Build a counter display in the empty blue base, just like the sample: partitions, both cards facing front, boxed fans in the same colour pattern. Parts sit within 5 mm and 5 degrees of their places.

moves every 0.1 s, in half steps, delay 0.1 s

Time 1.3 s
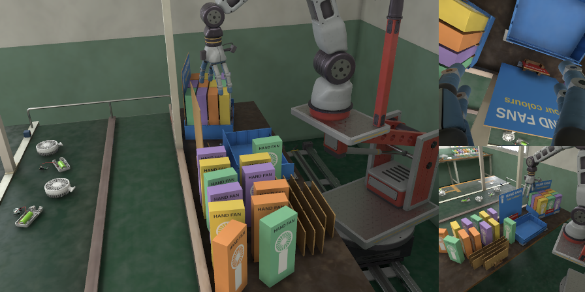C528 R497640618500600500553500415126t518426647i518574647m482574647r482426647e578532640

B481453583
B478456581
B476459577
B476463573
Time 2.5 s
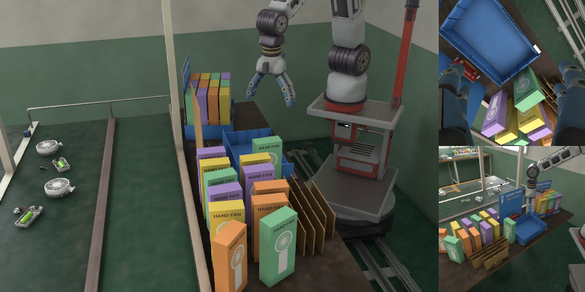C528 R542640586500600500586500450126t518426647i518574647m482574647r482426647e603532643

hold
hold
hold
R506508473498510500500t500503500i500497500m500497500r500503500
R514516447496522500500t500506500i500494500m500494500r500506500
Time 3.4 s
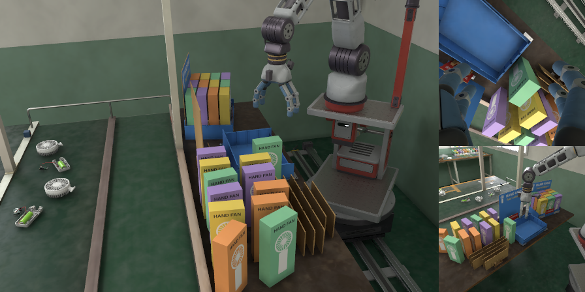C528 R546645571499600497572498430108t518438647i518562647m482562647r482438647e601535634

R511512457492538501500t500505500i500489500m500489500r500511500
R509512465492538501500t500505500i500489500m500489500r500511500
R510510469494538500500t500506500i500489500m500489500r500511500
R508510471494538500500t500508500i500489500m500489500r500511500
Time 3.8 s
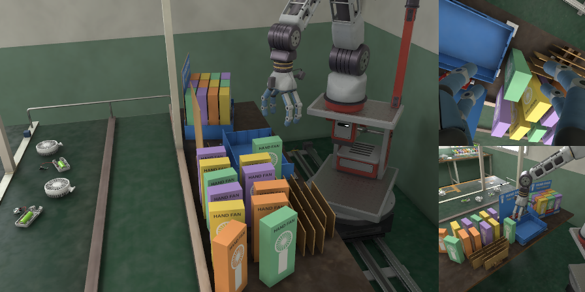C528 R548648562497600493550495413087t518446647i518549647m482549647r482451647e601536630

R506508473494538500500t500508500i500489500m500489500r500511500
R506508475492538503500t500508500i500489500m500489500r500511500
R506508477492538503500t500509500i500489500m500489500r500511500
R506506479494538500500t500509500i500489500m500489500r500511500
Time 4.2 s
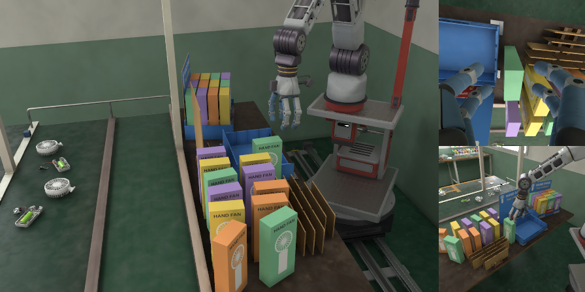C528 R549650556493599490524492403064t518456647i518536647m482536647r482464647e601537628

R506506479494538500500t500509500i500488500m500488500r500512500
R506506479494538500500t500509500i500488500m500488500r500512500
R506508479494538500500t500510500i500488500m500488500r500512500
R504506480494538500500t500511499i500494499m500494499r500506499
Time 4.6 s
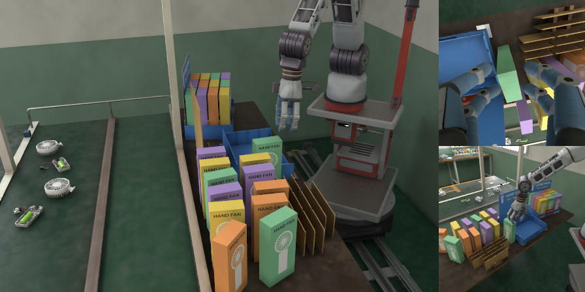C528 R550651552490599488497488401038t518468647i518522647m482522647r482478647e602537626

R505506482494538502500t500511499i500495499m500495499r500505499
R505506484494540502500t500511500
R507506483492540501500t500502500i500496499m500496499r500504499
R505504484492538501500t500508497i500483494m500483494r500517494
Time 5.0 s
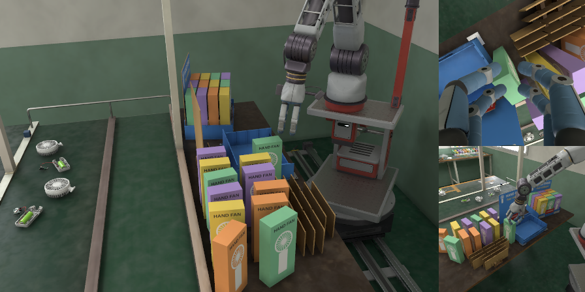C528 R551652548485598488469483406018t518482647i518515646m482515646r482485646e602538624

R505504484494538500500t500502500i500500501m500500501r500500501
R505506482494538502500t500502500i500499500m500499500r500501500
R505508482494538502500t500508498i500493497m500492497r500508497
R505510484494538500500t500501501i500504501m500504501r500496501
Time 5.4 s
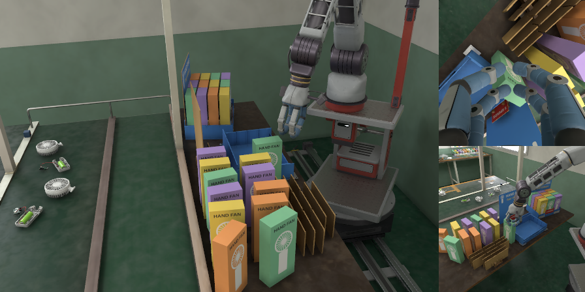C528 R553653544481597488445479419009t518485646i518510645m482510645r482490645e603539621

R505512484494538500500
R505512484494538500500
R505514484494538500500i500504501
R505516484494538502500
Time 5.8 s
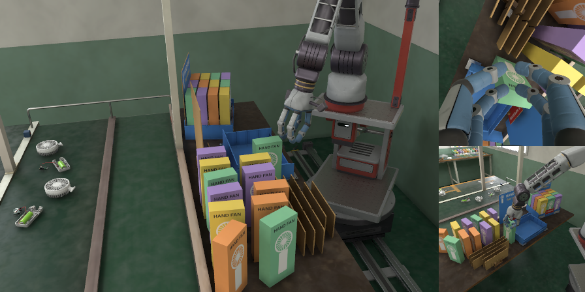C528 R553656541477597490425476439012t518486647i518513646m482513646r482487646e603541617

R505520482492538503500
R505524482492540501500
R505534484494540500500
R505544484494538502500
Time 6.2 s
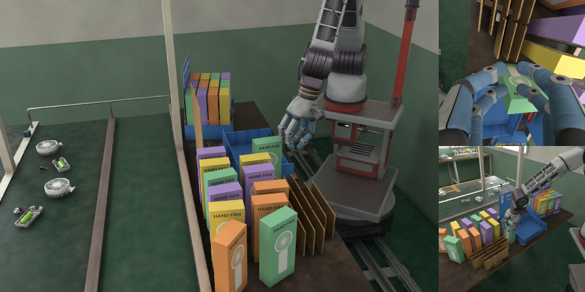C528 R554661538474596492411473464013t518485647i518514646m482514646r482486646e603544612

R505568486496532500500
R503586488496524500500
R502586494498514500500
R502570498
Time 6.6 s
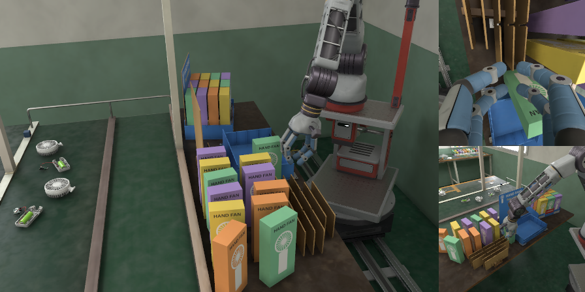C528 R555676535472596495406471484013t518485647i518514646m482514646r482486646e600552602

R500540500
hold
R500500502
hold
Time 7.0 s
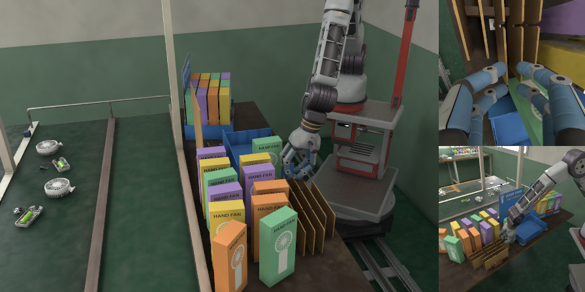C528 R555683535471596495406471485013t518485647i518514646m482514646r482486646e599554599

R500502500
R502514500
R504526500
R502536500
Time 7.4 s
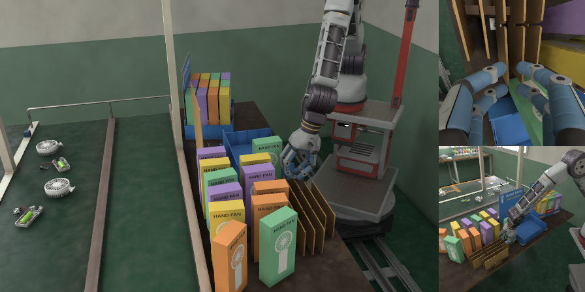C528 R555686535472596495406471484013t518485647i518514646m482514646r482486646e599556598

R500538498
R500526500
hold
R500500500
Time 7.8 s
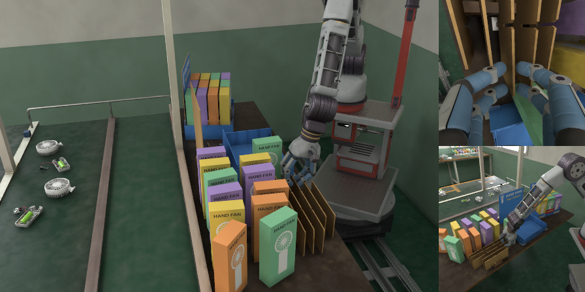C528 R555691535471596495406471484012t518485647i518514646m482514646r482486646e598558595

hold
Rt500502499i500500501m500499500r500501500
Rt500506499i500496500m500496500r500504500
Rt500505500i500496500
Rt500504500i500495500m500495500r500505500
Rt500504500i500496500m500495500r500505500
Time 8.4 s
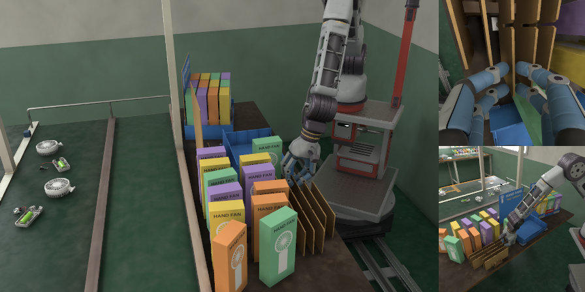C528 R555691535471596495406471484004t518490646i518511646m482511646r482489646e598558595

Rt500504500i500495500m500495500r500505500
Rt500499500i500499500m500499500r500501500
Rt500505497i500492496m500492496r500507496
Rt500510495i500485492m500485492r500515492
